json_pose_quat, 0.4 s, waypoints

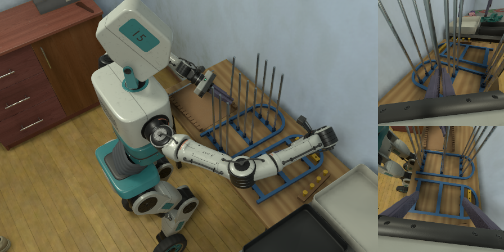R 476 -444 957, 2 54 -84, 100 -4 -1, 128. L 478 -53 881, 45 -76 -46, -85 -52 2, 8. Base. Camera -246 -1008 2189, 29 56 -78, 84 -54 -8
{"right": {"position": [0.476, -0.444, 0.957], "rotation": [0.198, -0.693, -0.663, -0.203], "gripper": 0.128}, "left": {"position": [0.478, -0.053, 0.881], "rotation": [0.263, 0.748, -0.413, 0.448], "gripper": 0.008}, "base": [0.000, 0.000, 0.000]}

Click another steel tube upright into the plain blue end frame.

{"right": {"position": [0.476, -0.444, 0.958]}, "left": {"position": [0.480, -0.063, 0.868], "rotation": [0.267, 0.730, -0.424, 0.465], "gripper": 0.000}}
